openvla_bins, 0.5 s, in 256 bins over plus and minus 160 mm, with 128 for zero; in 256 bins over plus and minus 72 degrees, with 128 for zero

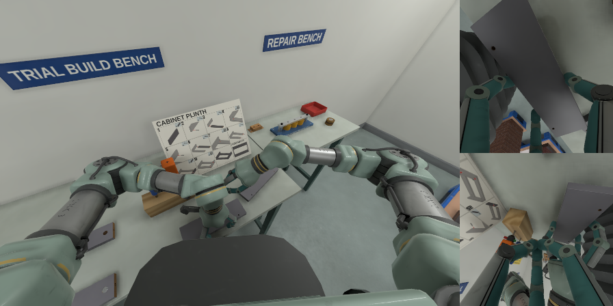R -21 122 556, -71 53 47, 3 68 -73, 0, tips 0 -6 147, 7 5 147, -6 5 147. L -50 257 552, 0 70 71, -48 -63 62, 82, tips 0 57 146, 39 -24 147, -38 -24 146. Base. Camera 621, 0 -70 -71

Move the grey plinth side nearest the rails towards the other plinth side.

128 128 128 128 128 128 0 128 128 128 128 128 128 128 128 128 126 128 128 128 128 128 120 128 128 128 128 128 128 128 128 128 128 128 128
